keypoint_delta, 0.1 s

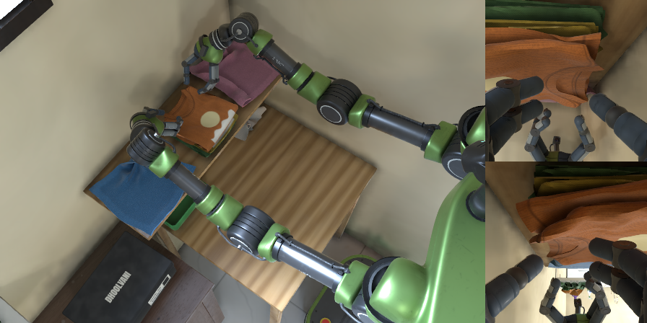R -195 1248 875, -43 72 -55, 83 8 -55, 39, tips 0 -29 145, 12 28 146, -12 28 146. L -269 1248 759, 35 70 62, -83 -7 55, 40, tips 0 29 145, 12 -28 146, -12 -27 147. Base. Camera 2493, -4 90 44, 100 4 0

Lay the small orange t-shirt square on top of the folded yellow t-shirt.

R514486492493501510500507505t500500500i500500500m500500500 L514486491487501501495507497t500500500i500500500 B500500500
